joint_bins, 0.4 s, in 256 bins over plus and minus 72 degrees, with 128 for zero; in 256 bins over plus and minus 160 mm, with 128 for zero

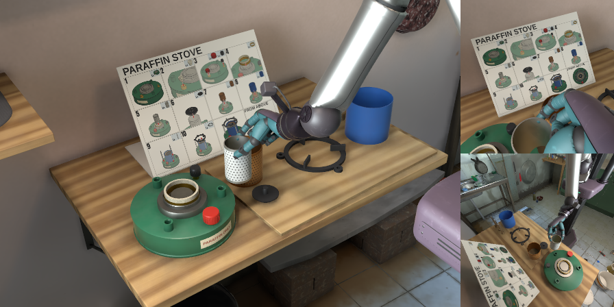R joints -4 50 25 114 26 -44 30, 577 230 198, 39 61 -69, 84 -54 0, 36, tips 15 12 124, 15 81 125, 6 45 63, -10 43 56, -22 42 51. Torso joints 805. Base. Camera -318 747 868, 73 -40 -56, -51 -86 -4

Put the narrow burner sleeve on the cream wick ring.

115 133 126 107 139 142 114 55 128 128 128 128 128 128 128 128 128 128 128 128 128 128 128 128 128 128 128
